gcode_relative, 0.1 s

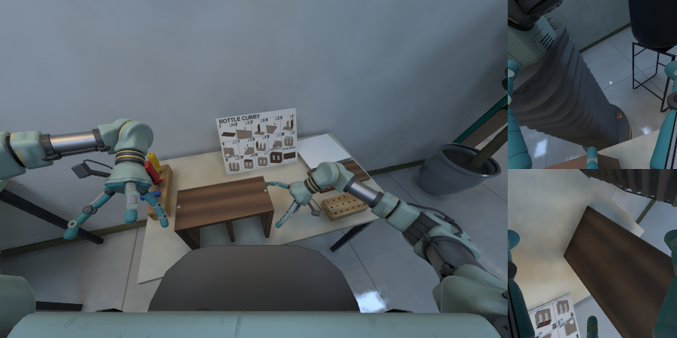R 432 -94 120, -15 69 -70, -15 69 71, 142, tips 0 -101 134, 87 50 135, -87 50 134. L 245 278 366, -92 -18 -35, -22 97 8, 142, tips 0 101 134, 88 -50 135, -87 -50 134. Base. Head 0 49. Camera 104 1 728, 66 0 -76, 0 -100 0

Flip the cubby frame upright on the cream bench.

T1 G91 G1 X-0.4 Y0.1 Z0.2 A0.1 B-0.1 C0.2 S142.1
T2 G91 G1 X-1.4 Y-0.7 Z1.5 A-0.2 B0.5 C0.6 S142.1
